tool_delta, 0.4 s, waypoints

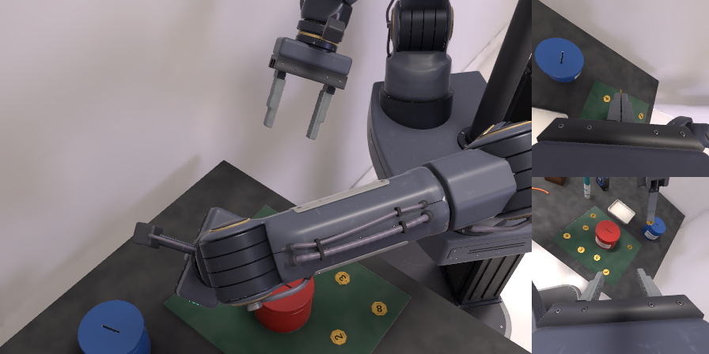R 40 602 632, -28 76 -59, -94 -35 0, 60. L -95 652 431, -32 77 55, 36 -44 82, 1. Camera 819, 0 75 66, 100 0 0

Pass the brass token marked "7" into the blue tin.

R495498492500499500500 L553427513531499516499
